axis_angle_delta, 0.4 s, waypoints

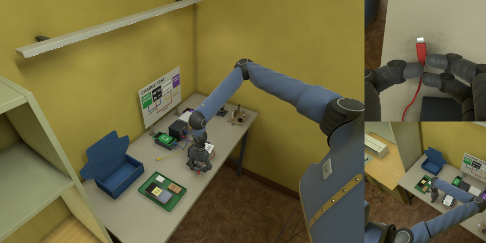R 624 -325 35, 1 0 -100, 98 -19 1, 0, tips 0 -14 159, 15 10 160, -15 6 159. Base. Camera 502 498 1047, 19 -76 -62, -98 -21 -4

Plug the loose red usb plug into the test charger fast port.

position: -3.0 -0.7 2.0; rotation: -0.11 -0.20 0.97 26.7; thumb: 0.0 0.2 -0.2; index: 0.0 -0.3 -0.1; middle: 0.0 0.0 0.0
base: 0.0 0.0 0.0
